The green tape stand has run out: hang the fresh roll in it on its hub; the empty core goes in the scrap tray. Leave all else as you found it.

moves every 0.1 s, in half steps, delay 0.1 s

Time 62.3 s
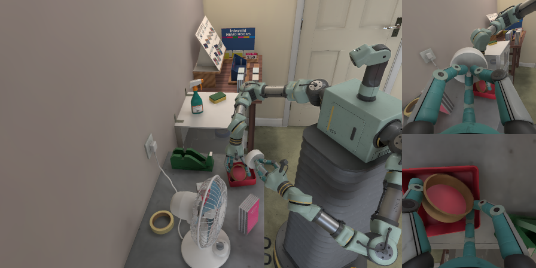C539 R525767509488596476412500548062t500408641i508510648m491508647e557700589 L549711462454501589586474545006t500510646i510495646m490494646e634733377

R512510514537500482500
R509510511533500484500
R506508509523500489500
R504504505513500495500m502494498
Lt500492496i490505495m510506495
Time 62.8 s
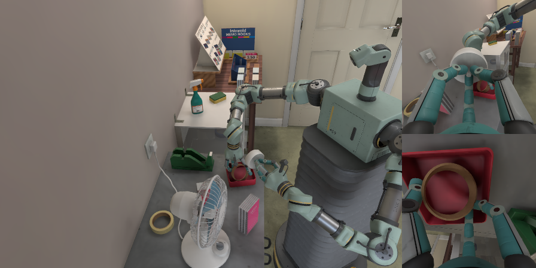C539 R527769512500600499412501547061t500408642i508510648m491505647e550698579 L549711462454501589586474545006t500510646i510495646m490494646e634733377

hold
hold
Rt500497499i502501500m497501500
Rt500492495i503500500
Rt500492495i504499500m498502500
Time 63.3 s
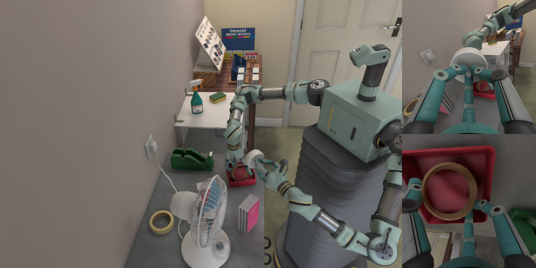C539 R527769512500600500412500547064t500406641i509511648m490506647e549698578 L549711462454501589586474545006t500510646i510494646m490494646e634733377

Rt500492495i505497500m498502500
Rt500497499i502499500
Ri501499499
Rt500499499
Rt500498498
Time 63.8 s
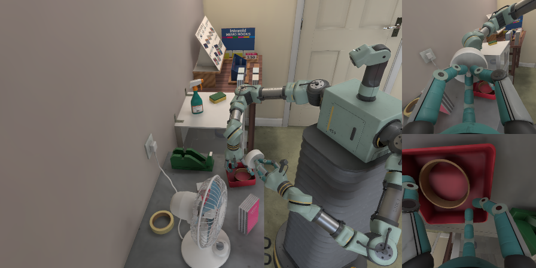C539 R527769512500600501412500548072t500398636i513508647m487507647e549698578 L549711462454501589586474545006t500510646i510494646m490494646e634733377

hold
Rt500500501
Rt500502502
Rt500500501
hold
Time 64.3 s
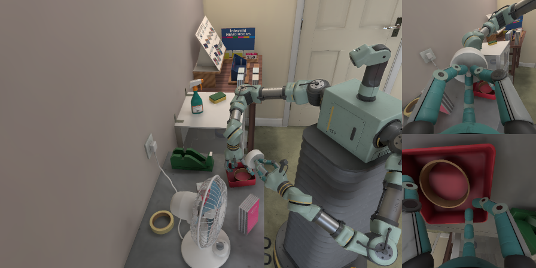C539 R527769512500600500412500548072t500397636i513508647m487508647e549698578 L549711462454501589586474545006t500510646i510494646m490494646e634733377

R503496500t500501501
R503486500t500503502
R503472500t500502501
R503458500
R503448500t500499499
R500430503500502500500t500498499
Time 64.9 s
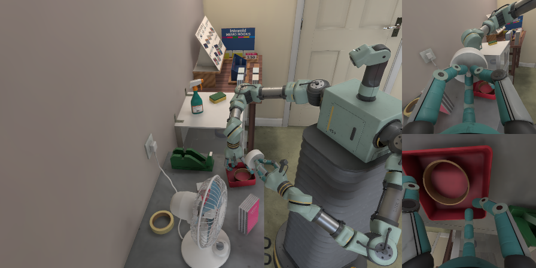C539 R527766512500600500412500547071t500399637i513508647m487508647e549696578 L549711462454501589586474545006t500510646i510494646m490494646e634733377

R490416510499506502500
R469416527497518505500t500500501
R446432545493528507500t500502501e514474532
R428452559490536510500t500502501e521486540
R422470567490540510500e520496534
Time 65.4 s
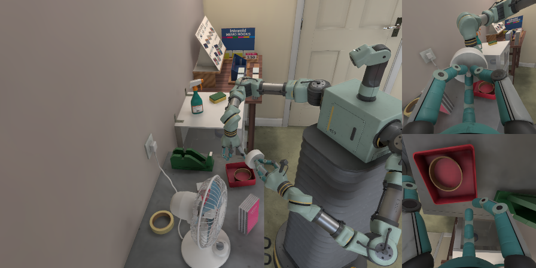C539 R522749516497600498417499555072t500398637i513508647m487508647e550688583 L549711462454501589586474545006t500510646i510494646m490494646e634733377

R421480566492540511500t500499500
R421482566492540511500t500498499
R420480564491540513500t500499499
R422480565491540513500t500501500
R422480565491540513500
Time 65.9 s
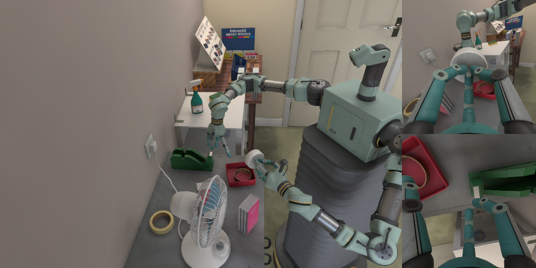C539 R503744531488599493438498578072t500398636i513508647m487508647e555687590 L549711462454501589586474545006t500510646i510494646m490494646e634733377

R422480565492540514500t500499500
R422480565492540514500
R426482563492540511500
R437484554493534510500t500501501
R452486540494526508500
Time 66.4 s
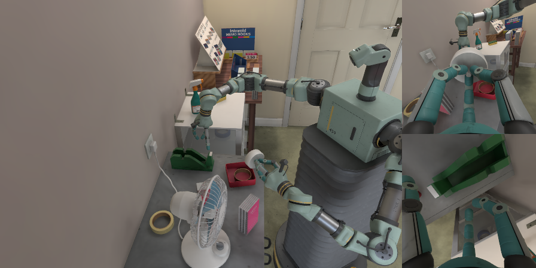C539 R486741545477597492463499593072t500398636i513508647m487508647e556686592 L549711462454501589586474545006t500510646i510494646m490494646e634733377

R474490523498514506500
Rt500501501
R500494500t500501500
Rt500501500
hold
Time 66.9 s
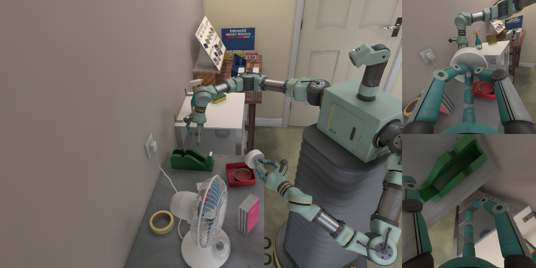C539 R477739552472596493477501597071t500399637i513508647m487508647e556686592 L549711462454501589586474545006t500510646i510494646m490494646e635733377

Rt500498499
hold
B502502503
Rt500501501 B510506510
B520512521
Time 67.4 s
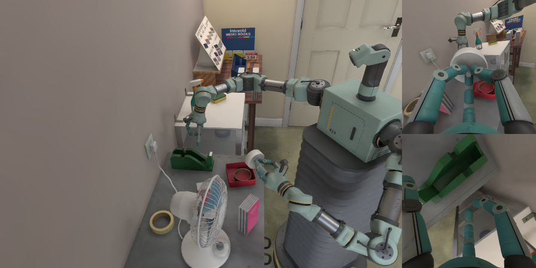C539 R477739551472596493476501597072t500398636i513508647m487508647e555686591 L549711461453501588585474545006t500510646i510494646m490494646e635733376

R500498490 L498500489503500500500 B531519531
Rt500501500 B539525540
B545529547
B547531551
Rt500498499 B547531551
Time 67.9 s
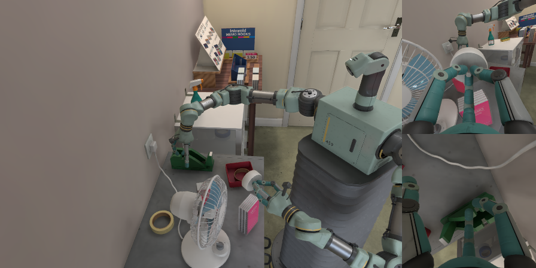C539 R459740507473596489464500593071t500400637i513508647m487508647e534686561 L542712427442500582579473556006t500510646i510494646m490494646e638734359

Li491506495m511505494 B545530547
B540526542
Rt500501501 B532521535
B523514525
B513508513
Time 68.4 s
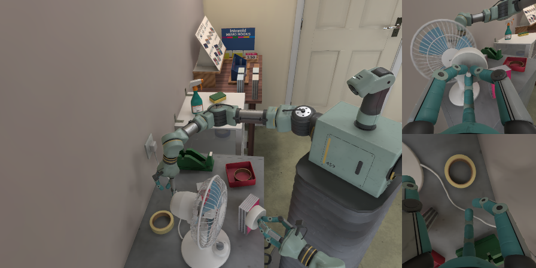C539 R447739456475596486450500587072t500398637i513508647m487508647e512686520 L541712389431500572570473567006t500510646i510495646m490494646e647733334

Rt500501500
hold
hold
Rt500498499
R500500490500500500500
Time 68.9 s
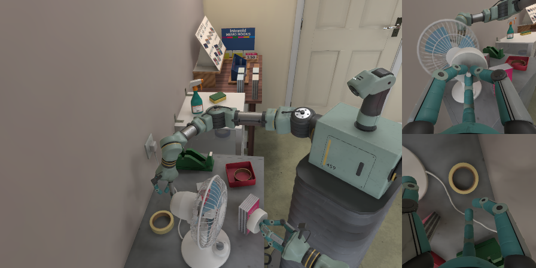C539 R447739454475596485449501586071t500399637i513508647m487508647e510686514 L542711388430500571569474568006t500510646i510495646m490494646e649733331

hold
R503496495t500501501
L505496503
Rt500502501
hold
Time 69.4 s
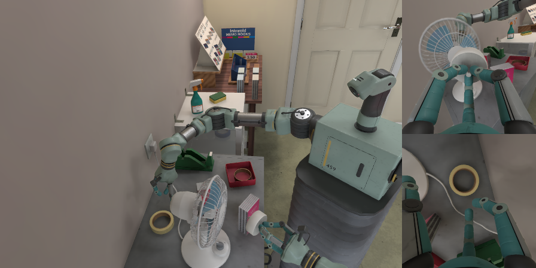C539 R446739452475596485449500586072t500399637i513508647m487508647e509686513 L541712387430500571569474568006t500510646i510495646m490494646e648733331

hold
R498514489501500498500t500513506i520511501m480511501 Li490505494m510506494
R492532477503500495500t500536509i535520501m465520501
R485554462506500492500t500525508i544525500m456525500
R481564457506500492500t500514502m467519498
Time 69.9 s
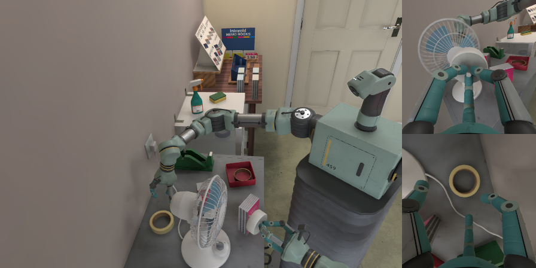C539 R445743450477596486449501586090t500423646i536521649m464520649e509687510 L541711387430500571569474568006t500510646i510495646m490494646e648733331

R483564458506500492500t500502500
R486552468505498493500t500501500i507504498m493504498
R494528481
hold
hold
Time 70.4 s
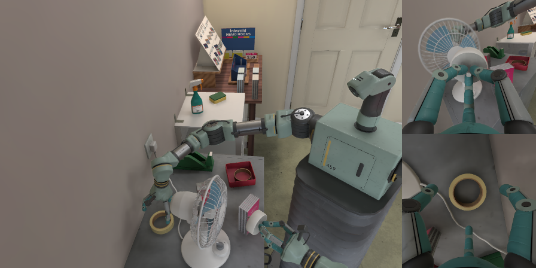C539 R441755443483598489449501586124t500429647i560535647m439535647e506693495 L541712387430500571569474568006t500510646i510495646m490494646e648733331

hold
hold
hold
hold
hold
R503496500
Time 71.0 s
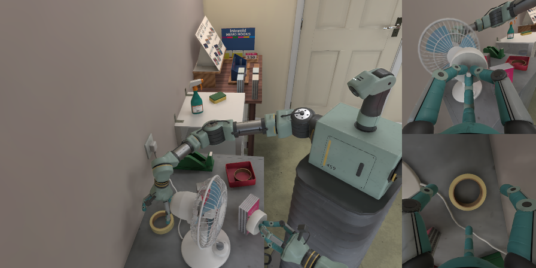C539 R441755443482598489449500586125t500429647i561535647m439535647e506693495 L541711387430500571569474568006t500510646i510495646m490494646e648733331

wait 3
R501512496502502497500
R496532495506502492500
R493556493507502490500
R493566493507500490500
R498562496505500493500
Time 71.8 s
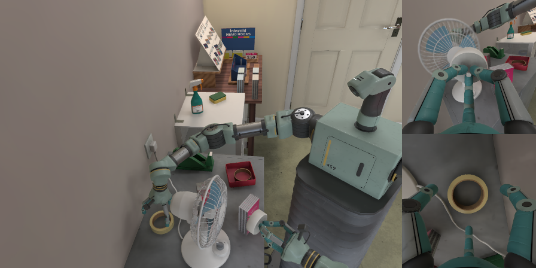C539 R440760442486599491450501586125t500429647i561535647m439535647e505694488 L541711387430500571569474568006t500510646i510495646m490494646e648733331

R501548498
R504534501
R506526502502500501500
R506514502
hold
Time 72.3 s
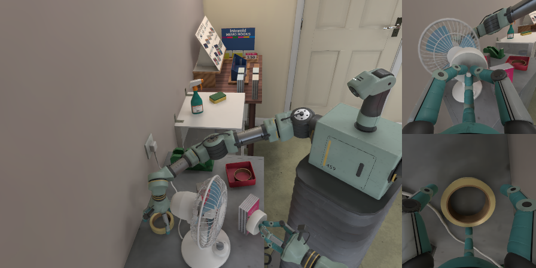C539 R439772441490599494450500586125t500429647i561535647m439535647e506700479 L541711387430500571569474568006t500510646i510495646m490494646e648733331

hold
hold
hold
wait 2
R507494500
R509494501
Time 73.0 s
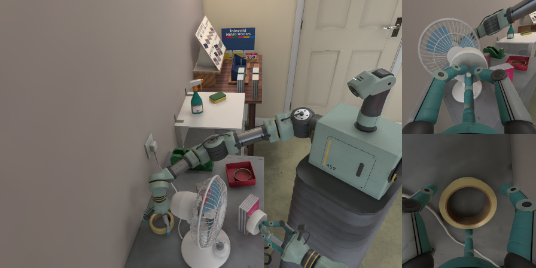C539 R439773441489599494450500586125t500429647i561535647m439535647e507700478 L541711387430500571569474568006t500510646i510495646m490494646e648733331

hold
hold
hold
hold
R504498501501500498500t500510500i493496500m507496500
R504498501503500495500t500513500i490494500m510494500
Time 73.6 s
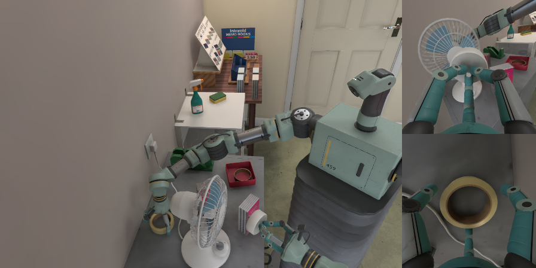C539 R439773442489599494450500586125t500429647i561535647m439535647e507700479 L541711387430500571569474568006t500510646i510495646m490494646e648733331

Rt500511500i490494500m510494500
Rt500506500i490494500m510494500
Rt500496500i499499500m501500500
Rt500498501i492496501m508496501
Rt500505501i485492500m515493500
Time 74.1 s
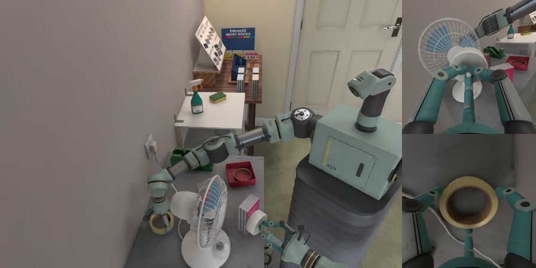C539 R439774442492600496449500586105t500439647i552530646m447530646e507700475 L541711387430500571569474568006t500510646i510495646m490494646e648733331

R507494500t500510500i481490499m519490499
R508486503499500502500t500510500
R509472504497500505500 Lm510507494
R510454510495500507500
R515438513493500510500
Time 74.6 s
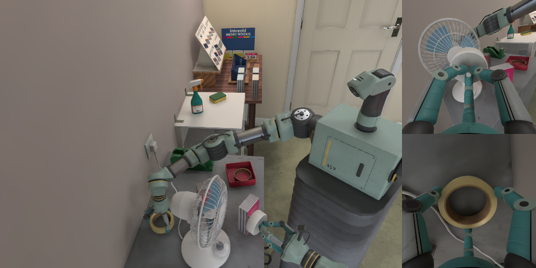C539 R439771442490599495450500586102t500439647i551528647m449528647e506699478 L541712387430500571569474568006t500510646i510495646m490494646e648733331

R520414520489498509500
R527396524484498508500i482492499
R533386529477496498500
R541388532472492487500
R544394534469490478500
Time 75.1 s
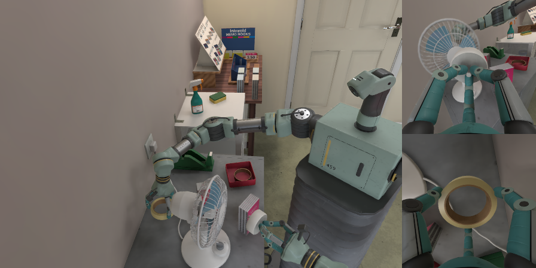C539 R444751447486598483448507585102t500439647i551528647m449528647e507692500 L541711387430500571569474568006t500510646i509495646m490494646e648733331

R546404533467488474500
R544410531467488471500
R544414531468488470500
R544412531468488470500
R545416530468488472500
